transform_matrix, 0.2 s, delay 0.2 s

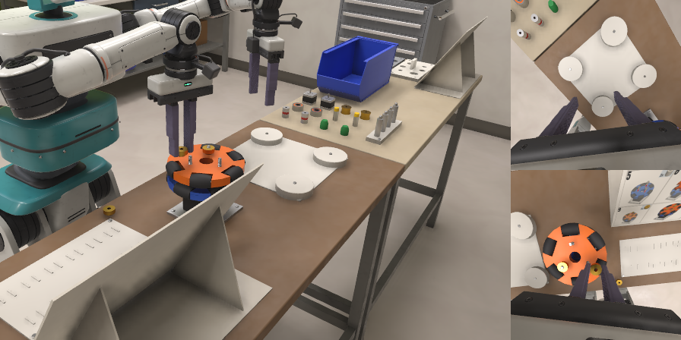R 421 -2 1042, -1 0 -100, -32 -95 1, 26. L 409 373 1053, 0 0 -100, 83 -56 0, 87. Base. Camera 1008 -764 1520, -41 78 -48, 87 49 6
right matrix: 0.948 -0.319 -0.010 0.421 -0.319 -0.948 -0.004 -0.002 -0.009 0.007 -1.000 1.042; gripper: 0.026
left matrix: 0.557 0.831 0.000 0.409 0.831 -0.557 0.000 0.373 0.000 0.000 -1.000 1.053; gripper: 0.087
base: 0.000 0.000 0.000

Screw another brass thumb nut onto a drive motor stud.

right matrix: 0.902 0.432 -0.002 0.471 0.432 -0.902 -0.001 0.036 -0.002 0.000 -1.000 1.048; gripper: 0.017
left matrix: 0.557 0.831 0.000 0.409 0.831 -0.557 -0.001 0.373 -0.001 0.001 -1.000 1.052
